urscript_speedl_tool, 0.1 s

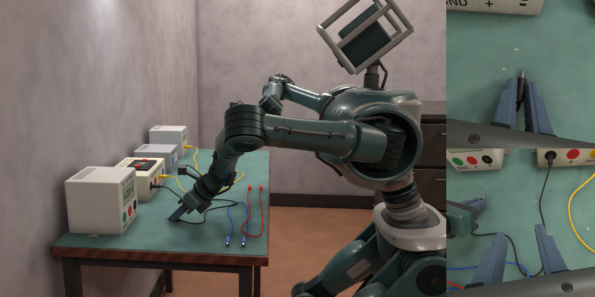R 0 336 1298, -70 71 -11, -15 1 99, 34. L -143 484 1160, -66 70 25, 35 0 94, 11. Base. Camera 1280, 0 24 97, 100 1 0

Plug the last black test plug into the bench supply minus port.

speedl(in_tool([0.000, 0.000, 0.000, 0.00, 0.00, 0.00]), a=5) # right
rq_move(176) # right
speedl(in_tool([0.108, 0.001, -0.062, 0.06, -0.01, -0.05]), a=5) # left
rq_move(255) # left
set_base([0.000, 0.000, 0.00])
